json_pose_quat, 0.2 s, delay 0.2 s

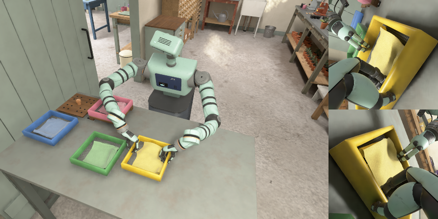R 685 -27 35, 30 0 -95, 1 100 0, 6, tips 13 30 104, 18 48 106, 3 49 105. L 688 170 35, 31 -1 -95, 1 100 0, 6, tips 14 -30 104, 20 -48 106, 4 -49 105. Base. Camera 1266 315 858, -74 -22 -63, -32 95 4
{"right": {"position": [0.685, -0.027, 0.035], "rotation": [0.154, 0.004, 0.988, 0.000], "gripper": 0.006, "thumb": [0.013, 0.030, 0.104], "index": [0.018, 0.048, 0.106], "middle": [0.003, 0.049, 0.105]}, "left": {"position": [0.688, 0.170, 0.035], "rotation": [0.158, 0.004, 0.987, -0.003], "gripper": 0.006, "thumb": [0.014, -0.030, 0.104], "index": [0.020, -0.048, 0.106], "middle": [0.004, -0.049, 0.105]}, "base": [0.000, 0.000, 0.000]}

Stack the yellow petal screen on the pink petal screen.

{"right": {"position": [0.686, -0.027, 0.046], "rotation": [0.157, 0.003, 0.988, -0.002], "gripper": 0.000, "thumb": [0.016, 0.054, 0.093], "index": [0.016, 0.030, 0.098], "middle": [0.003, 0.041, 0.102]}, "left": {"position": [0.687, 0.171, 0.047], "rotation": [0.158, 0.005, 0.987, -0.002], "gripper": 0.000, "thumb": [0.016, -0.054, 0.092], "index": [0.016, -0.030, 0.097], "middle": [0.004, -0.041, 0.101]}}
